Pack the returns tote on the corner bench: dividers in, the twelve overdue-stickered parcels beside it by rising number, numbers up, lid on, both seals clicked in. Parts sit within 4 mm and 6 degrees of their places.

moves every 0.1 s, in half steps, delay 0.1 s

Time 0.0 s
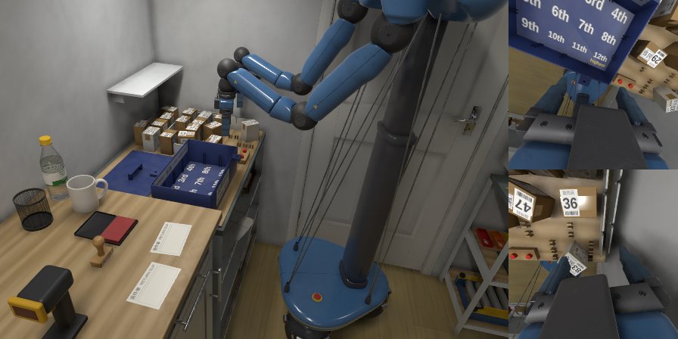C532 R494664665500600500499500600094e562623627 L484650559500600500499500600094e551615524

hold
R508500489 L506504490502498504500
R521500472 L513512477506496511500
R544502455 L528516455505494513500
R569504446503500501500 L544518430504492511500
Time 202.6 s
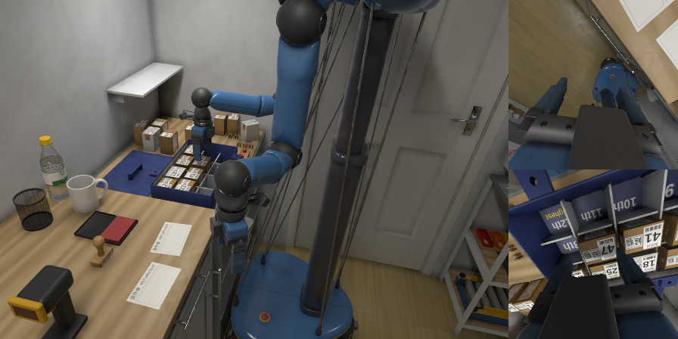C532 R462673552500600500466500406082e538622572 L496660404500600500462500593094e531624472

R522492601500576500500
R525498606500580500500
R525500606500582500500
R525500606501582499500
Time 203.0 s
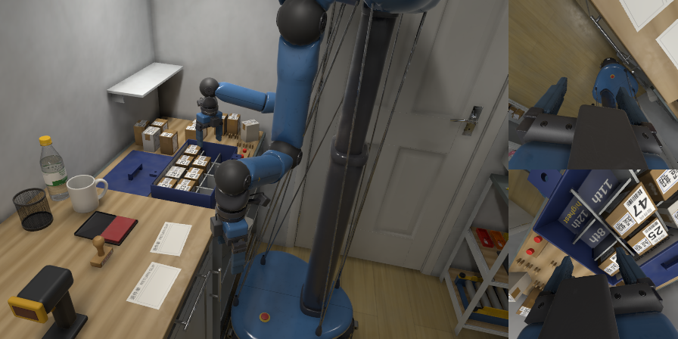C532 R467672573500600499420499440082e545623576 L496660404500600500462500593094e531624472

R523502608501584499500
R525502609501584499500
R525502609501582499500
R525502609501582499500
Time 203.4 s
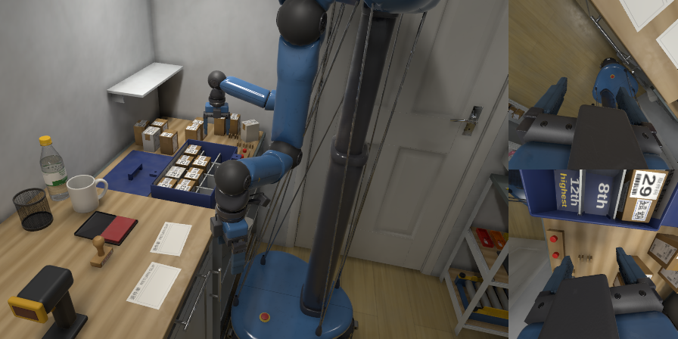C532 R473672600500600499400500507082e549624578 L496660404500600500462500593094e531624472

R523500610503584500500
R522500609503584500500
R523498608501592499500
R522496609501600499500
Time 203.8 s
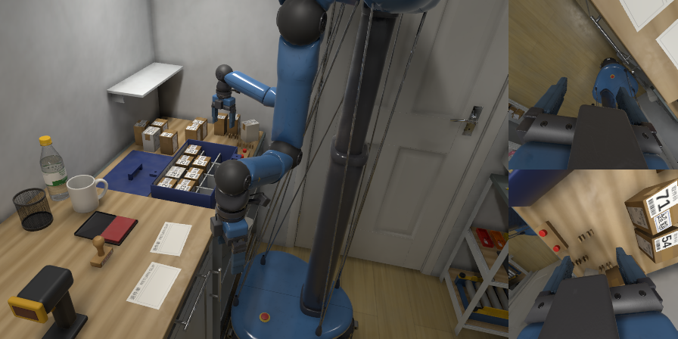C532 R477672621500600499420500559082e547623581 L496660404500600500462500593094e531624472

R523492610501602499500
R523488610501600499500
R522486606503588500500
R522488601503572500500
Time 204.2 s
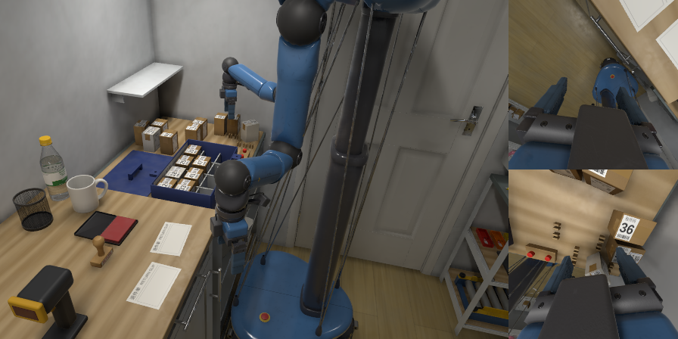C532 R483670644500600499483501599082e541622589 L496660404500600500462500593094e531624472

R519496582501550499500
R513506560500530500500
R508514539500514500500
R503516521
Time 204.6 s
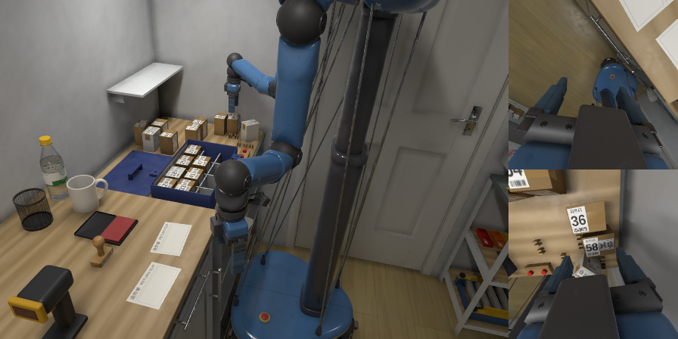C532 R486671661500600499517501599082e536619599 L496660404500600500462500593094e531624472

R502510509
hold
hold
hold
hold
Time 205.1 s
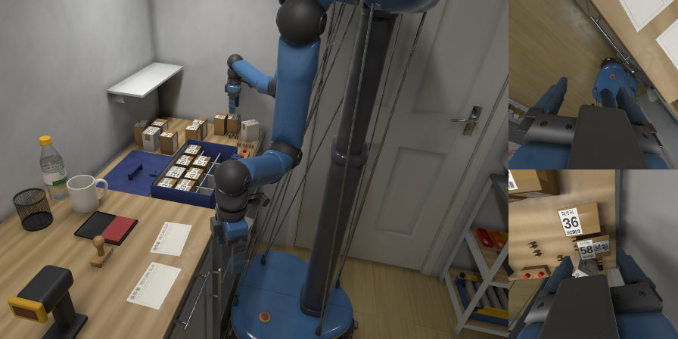C532 R487672663500600500517500599082e536619600 L496660404500600500462500593094e531624472

R501514501
R501530501
R503536500
R501536501501502501500
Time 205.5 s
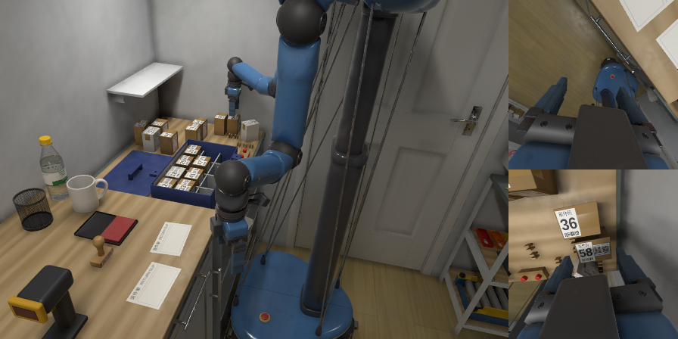C532 R487677663500600500517500599082e536619600 L496660404500600500462500593094e531624472

R501532501
R503524500
R501518499
R500514500501500499497
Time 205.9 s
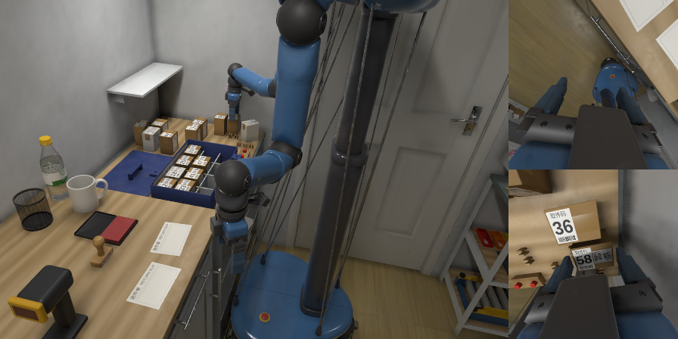C532 R487683663500600500518500598082e536619600 L496660404500600500462500593094e531624472

R500508500
R499504501
hold
R500500500500500500497
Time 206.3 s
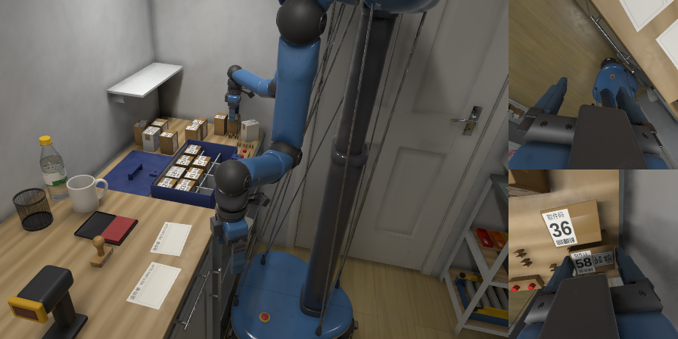C532 R487685663500600501518499598079e536619600 L496660404500600500462500593094e531624472

hold
R501500499499500501497
hold
R500500500500500500497
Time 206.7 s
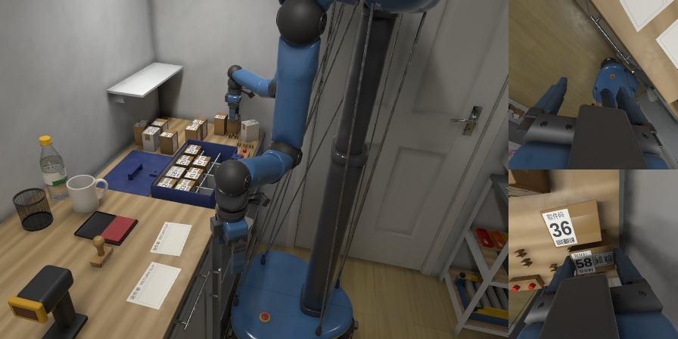C532 R487685663500600500518500598074e536619600 L496660404500600500462500593094e531624472

hold
R500500500500500500497
R500500500500500500497
R500496500500500500497
R501478499
R502454496501500499497
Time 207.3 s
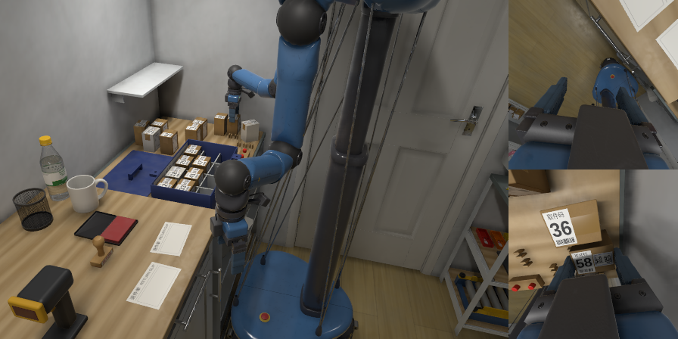C532 R487684663500600500518500598072e536619600 L496660404500600500462500593094e531624472

R502426485500502497500
R502406472498502494500
R491408463
R478424458500500497500
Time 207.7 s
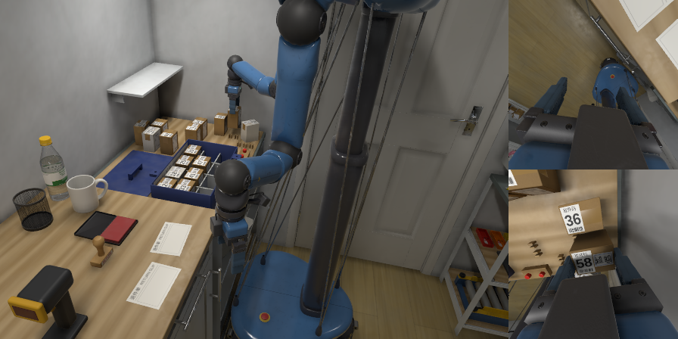C532 R488670660502600500518500598072e537620598 L496660404500600500462500593094e531624472

R467448454500500500500
R459468454500500503500
R451490447501500504500
R447510440501498504500
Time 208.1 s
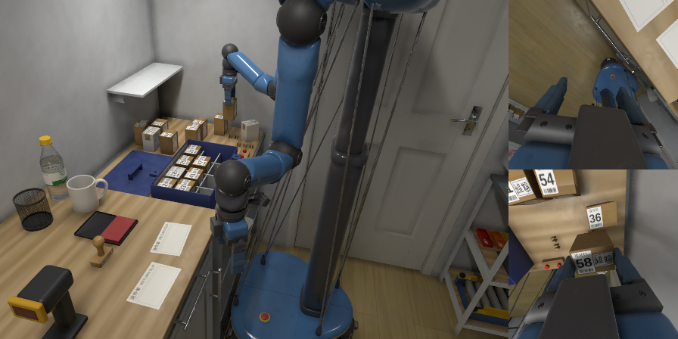C532 R480657649502600501519499598072e534620594 L496660404500600500462500593094e531624472

R452528446
R462544454
R467566460499500501500
R471580464
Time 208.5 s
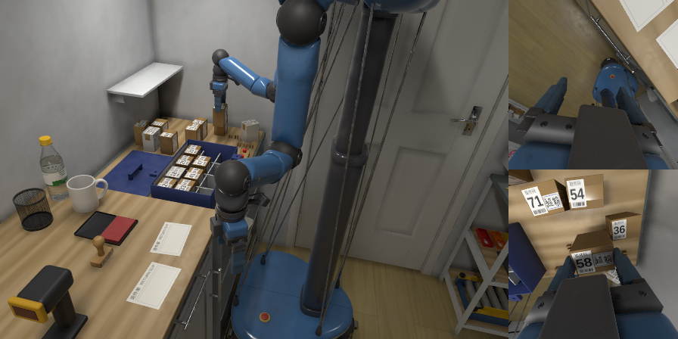C532 R471663638500600501518499598072e534620591 L496660404500600500462500593094e531624472

R480572475
R490556485
R495536494
R497522497
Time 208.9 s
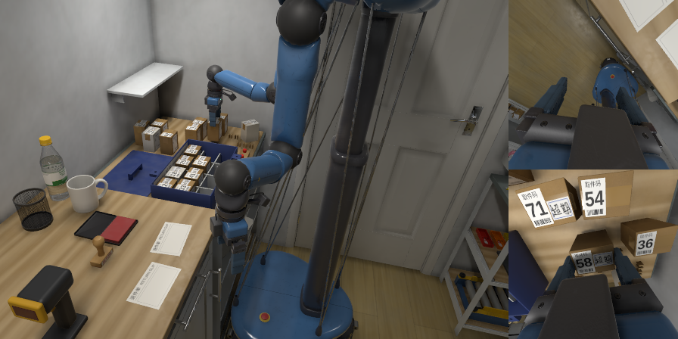C532 R466679632500600501518499598072e534621590 L496660404500600500462500593094e531624472

R500510500
hold
hold
hold
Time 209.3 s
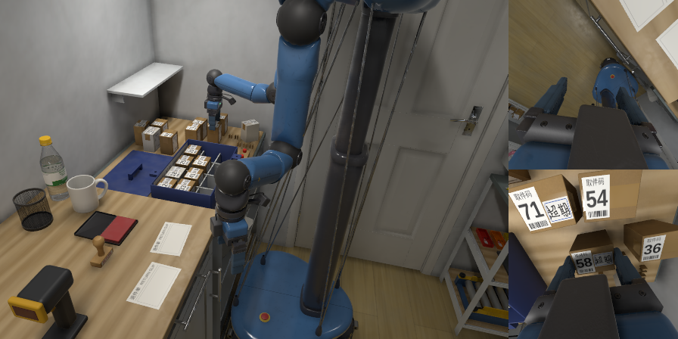C532 R466682632500600501518499598072e534621589 L496660404500600500462500593094e531624472

hold
R501506499
R501512499499500499500
R501512499
R500508500500500500509
R500506500
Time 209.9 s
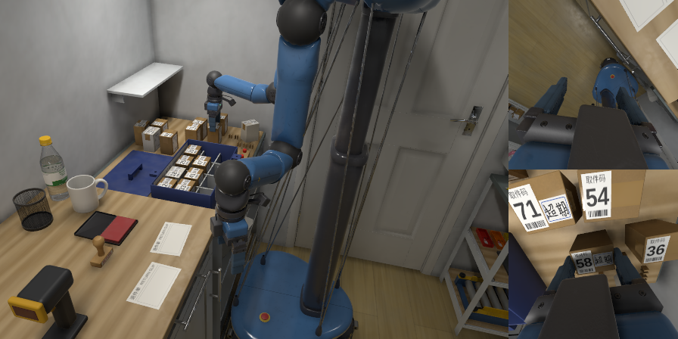C532 R466684632501600500518500598072e533620590 L496660404500600500462500593094e531624472

hold
hold
hold
hold
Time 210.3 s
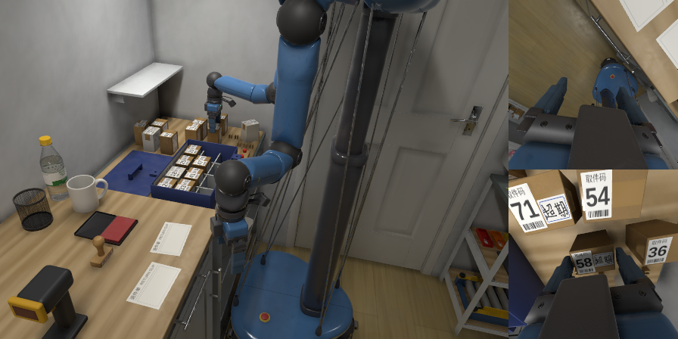C532 R466685632500600500518500598081e533620590 L496660404500600500462500593094e531624472

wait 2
R500478500
R500458500500494500481
R500450500500472500500
R501452499500444500500
